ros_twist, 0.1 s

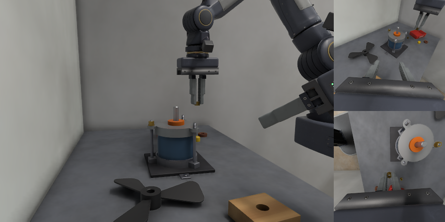R 411 -340 157, 0 0 -100, 98 -17 0, 11. L 443 -36 157, 35 -77 -53, -91 -41 0, 56. Base. Camera 790 266 235, -42 -90 -15, -91 42 -1

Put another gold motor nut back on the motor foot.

right_twist: {linear: {x: 0.111, y: 0.166, z: 0.002}, angular: {x: -0.01, y: 0.02, z: 1.74}}
right_gripper: {position: 0.000}
left_twist: {linear: {x: 0.000, y: 0.000, z: 0.000}, angular: {x: 0.00, y: 0.00, z: 0.00}}
left_gripper: {position: 0.056}
cmd_vel: {linear: {x: 0.000, y: 0.000}, angular: {z: 0.00}}
